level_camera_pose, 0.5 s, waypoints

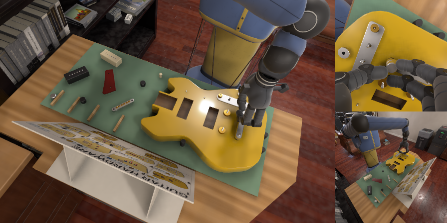R 301 636 394, 0 100 -1, 1 -1 -100, 4, tips 0 -17 159, 15 17 161, -15 3 157. Base. Camera 716, 6 85 52, 100 -8 0
R575659349500600499501499400004t500500500i500500500m500500500 B500500500

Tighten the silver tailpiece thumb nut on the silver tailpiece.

R576659347500600499549499413017t500493500i500507500m500509501
